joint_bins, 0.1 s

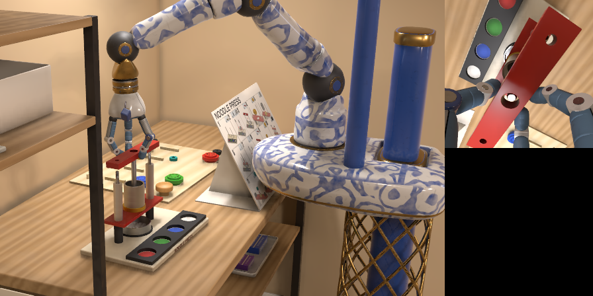R joints -53 41 -14 77 12 66 40, 441 384 219, -5 0 -100, 100 -6 -5, 31, tips 0 -32 147, 15 13 144, -15 13 143. Torso joints 593. Base. Camera -262 1713 725, 32 -90 -31, -94 -34 3

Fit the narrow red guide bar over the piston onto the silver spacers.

128 129 128 128 128 127 128 29 128 128 128 128 128 128 128 128 128 128 128 128 128
